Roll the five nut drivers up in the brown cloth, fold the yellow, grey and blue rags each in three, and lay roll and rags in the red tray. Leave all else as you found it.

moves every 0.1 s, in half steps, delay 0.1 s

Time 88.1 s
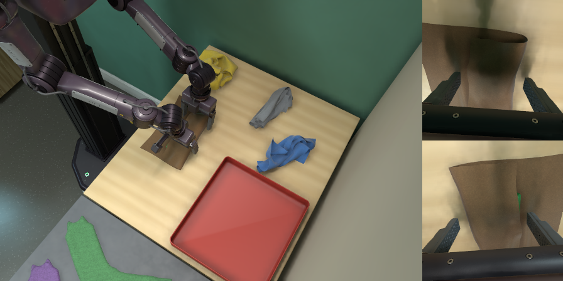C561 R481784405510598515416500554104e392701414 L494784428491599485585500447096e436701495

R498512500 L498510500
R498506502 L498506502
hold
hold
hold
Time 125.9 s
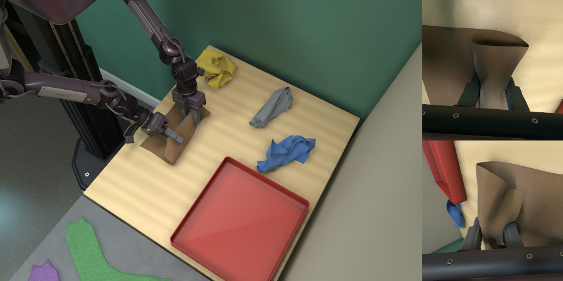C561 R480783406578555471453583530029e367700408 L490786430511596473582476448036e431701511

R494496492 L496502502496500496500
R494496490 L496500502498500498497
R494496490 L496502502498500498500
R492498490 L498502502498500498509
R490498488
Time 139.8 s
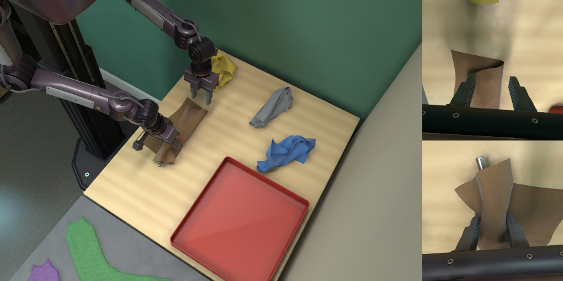C561 R474785404529596502418523552038e373701415 L498772443500599484584492447050e429700508

R498492500504500508500
R498486498504500508504
R498476496502502508500
R496466496502502508500
R492460494502500508500
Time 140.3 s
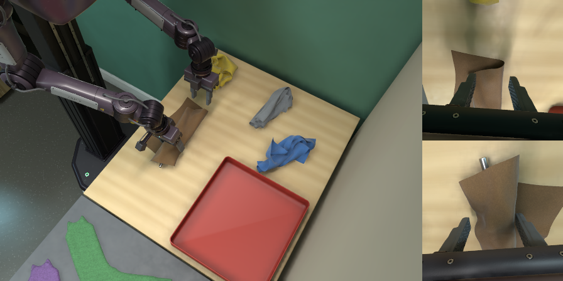C561 R474781403521598506416515553069e377701415 L498772443500599484584492447050e429700508

R492460492502500508496
R490470488502500508500
R490482486504500506488
R488490486506500504500
R486490484506500502480
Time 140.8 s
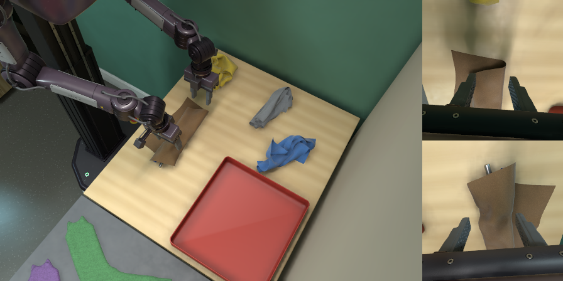C561 R472773400514599508416508553069e378701417 L498772443500599484584492447050e429700508

R482492480504500502500
R480494476506500502491
R478496472506500502500
R478496474504500502500
R486496484502500500500
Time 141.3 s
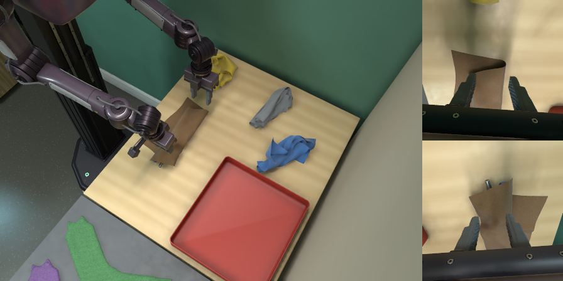C561 R468771394513598513416504554040e380701422 L498772443500599484584492447050e429700508

R494498494
R496500498500500500493e504502490
R490498490502500502500e506502494
R482498478504500502497e514500504
R482498478e514498508
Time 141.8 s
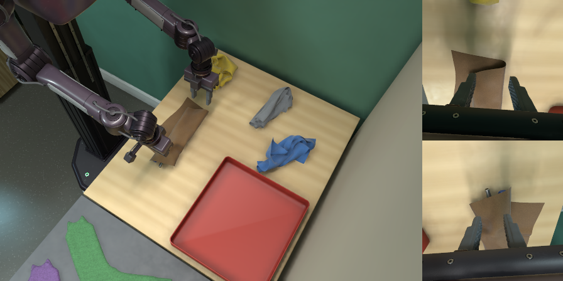C561 R465771390512598515416502554033e380701423 L498772443500599484584492447050e429700508

R484498484502500500500e510500502
R490498492502500500500
hold
hold
R500504496498498502500
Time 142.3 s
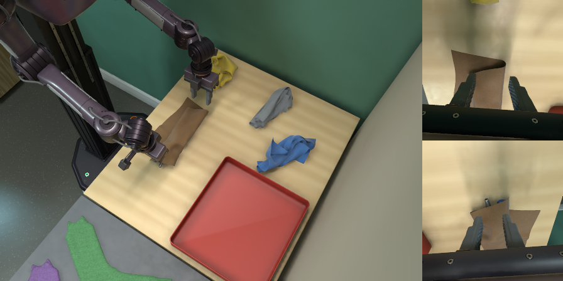C561 R462771387511598518416500554030e382700424 L498772443500599484584492447050e429701508

R500510490496498502495
R498516486494498502500
R498522484492496504492
R500524484490496506500
R500526488490496506500
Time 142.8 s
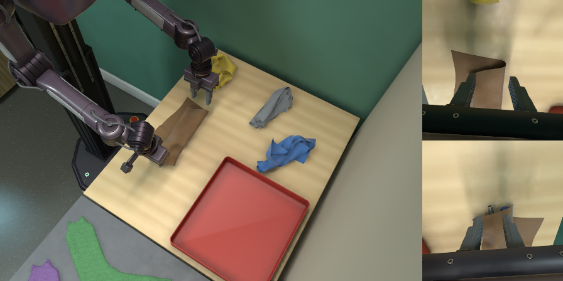C561 R462774384508599513414500552030e381701418 L498772443500599484584492447050e429701508

R500526492490496504496
R500526494492496504500
R500524498
R498524504498500502500
R500522506
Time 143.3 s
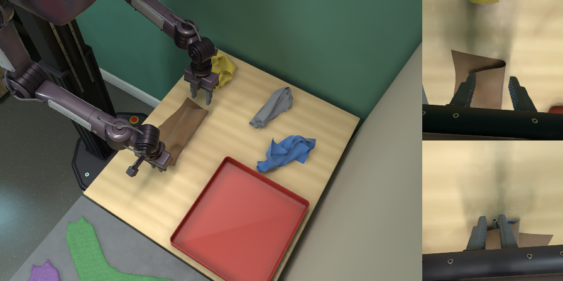C561 R463782381503600506413500549018e381702409 L498772443500599484584492447050e429701508

R502518506
R502514506
R502510508
R502506508
R504504508
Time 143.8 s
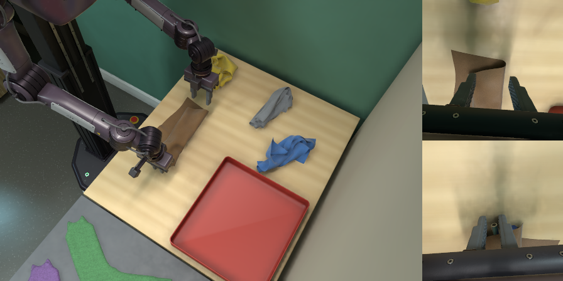C561 R463787383503600506413500549018e382702407 L498772443500599484584492447050e429701508

R502502508
R502500506
hold
R500498502
hold
